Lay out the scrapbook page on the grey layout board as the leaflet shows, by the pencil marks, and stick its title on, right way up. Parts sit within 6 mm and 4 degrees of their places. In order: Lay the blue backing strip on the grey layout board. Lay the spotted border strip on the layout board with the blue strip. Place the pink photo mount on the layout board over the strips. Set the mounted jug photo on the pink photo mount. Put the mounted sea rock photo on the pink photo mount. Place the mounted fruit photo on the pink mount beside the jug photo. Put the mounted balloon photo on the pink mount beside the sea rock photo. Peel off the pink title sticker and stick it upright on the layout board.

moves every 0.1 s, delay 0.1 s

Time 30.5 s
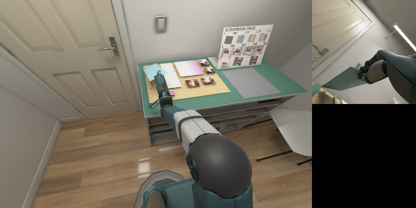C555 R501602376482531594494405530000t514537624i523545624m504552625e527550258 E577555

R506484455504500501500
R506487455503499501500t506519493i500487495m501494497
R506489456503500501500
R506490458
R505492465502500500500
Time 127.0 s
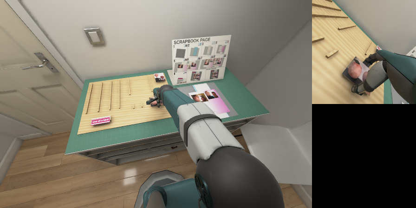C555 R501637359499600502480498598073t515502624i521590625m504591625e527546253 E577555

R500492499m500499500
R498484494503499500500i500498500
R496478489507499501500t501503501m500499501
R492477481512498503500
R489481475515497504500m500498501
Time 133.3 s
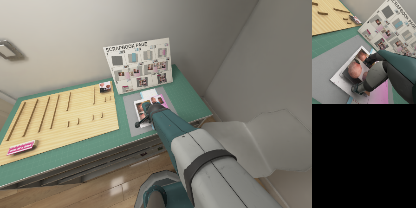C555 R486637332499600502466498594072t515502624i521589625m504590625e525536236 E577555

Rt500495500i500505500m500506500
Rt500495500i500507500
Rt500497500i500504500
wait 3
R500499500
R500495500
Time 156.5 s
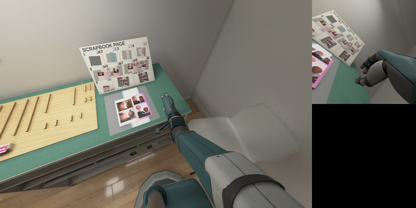C555 R511619342489574566488433573031t515520626i520577628m505555618e533533229 E577555

Rm501499477
Rm501500490
Rm500500495
Rm500500495
Rm500501497
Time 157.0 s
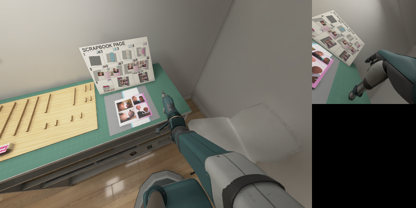C555 R511619342489574566488433573071t515488623i516605624m506543577e533533229 E577555

B497500500
B490500501
B480500503
B469500505
B460500506
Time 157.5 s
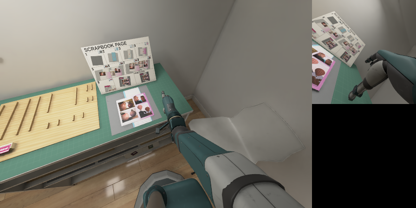C555 R510619342489574566488433573072t515488623i515605624m506544574e533533229 E577555

B451500507
B444499509
B439499510
B435499508
B432500508
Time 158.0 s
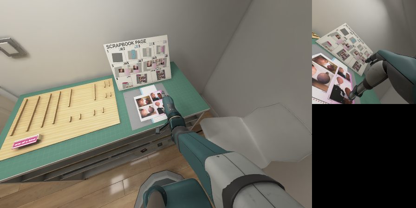C555 R511619342489574566488433573072t515488623i515605624m506544574e530533228 E577555

B431499509
B431499510
B433499508
B438500507
B444500507
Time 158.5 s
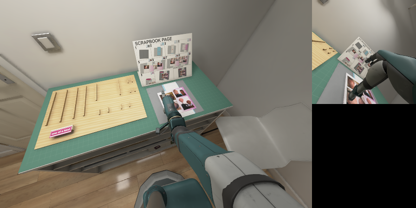C555 R511618342489574566488433573072t515488623i515605624m506544574e530533229 E577555

B451500507
B458500507
B467500505
B478500503
B488500502
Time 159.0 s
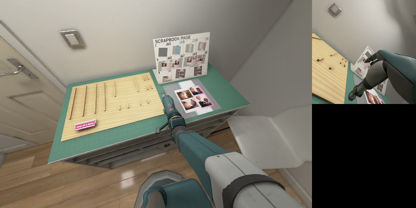C555 R511618342490574566488433573072t515488623i515605624m506544574e533533229 E577555

B494500501
B491500501
B482500502
B471500504
B461500506
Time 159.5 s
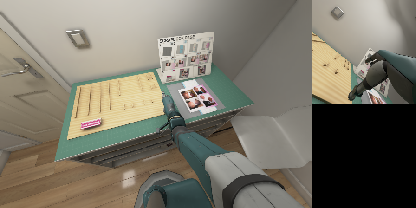C555 R510619342489574566488433573072t515488623i515605624m506544574e532533229 E577555

B453500507
B445499507
B439499509
B435499508
B433499508
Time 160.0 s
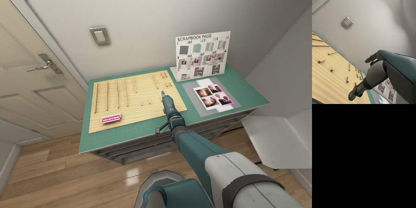C555 R511619342489574566488433573072t515488623i515605624m506544574e529533228 E577555

B431499508
B431499508
B433500508
B437500508
B442500508
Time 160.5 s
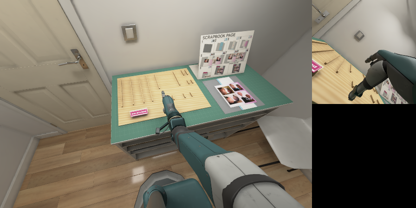C555 R511618342490574566488433573072t515488623i515605624m506544574e530533229 E577555

B449499508
B457500507
B465500504
B475500503
B485500502
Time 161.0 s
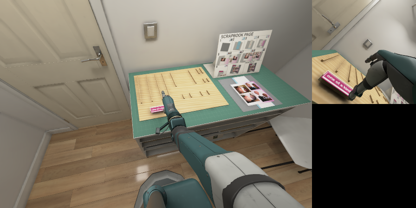C555 R511618342490574566488433573072t515488623i515605624m506544574e533533229 E577555

hold
hold
hold
hold
R498502501493500499500t500502501i499496501
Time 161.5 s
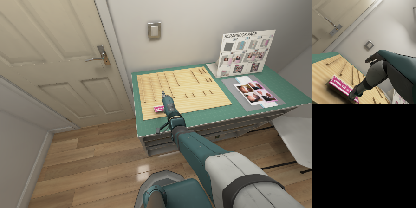C555 R511619342489574566488433573072t515488623i515605624m506544574e533533229 E577555

R497504502486500498500t500511501i499483499
R496504502483499497500t500512501
R496504502482499497500t500513501i500487494
R497505502482499497500i501487483
R497506502483499497500i501489485
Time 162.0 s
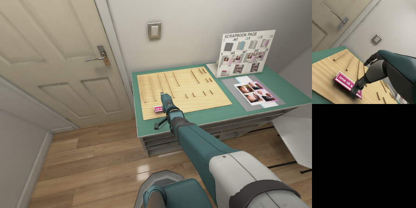C555 R509621343492589544485455588048t515502627i515586621m506544574e533532227 E577555

R497508502484499497500t500501497i501491489
R497508502485499497500t501504494i501498497
R497508502487500498500t500509487i500498500
R497509502488500498500t500511483
R497509502490500498500t500510486
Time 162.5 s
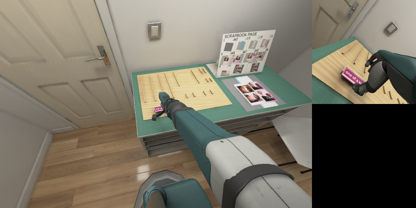C555 R508626343497598518482481597033t516511617i516575608m506544574e532534233 E577555

R498509501492500498500t500503500i500497499
R498509500494500499500t500506503i501491497m500500497
R498510501495500499500t500503498i500499499m500499500
R499510501496500499500t501508494i501496499m500500498
R500510500497500499500t501511493i501493498m500500497
